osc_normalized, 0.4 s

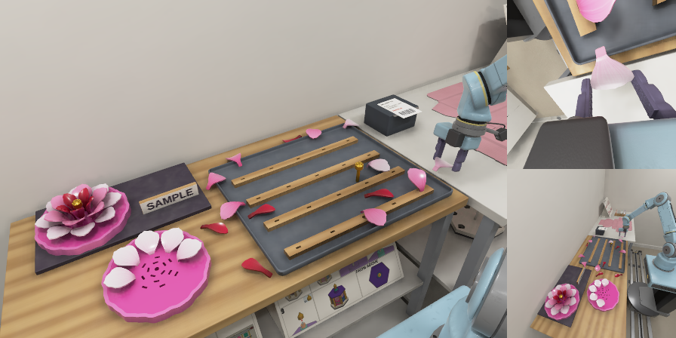R 407 -344 66, -7 19 -98, 99 -13 -9, 52. Base. Camera -27 386 615, 74 -32 -59, -45 -89 -8

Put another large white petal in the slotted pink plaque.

[0.016, 0.291, 0.203, -0.127, 0.101, -0.176, -0.21, 0.000, 0.000, 0.000]
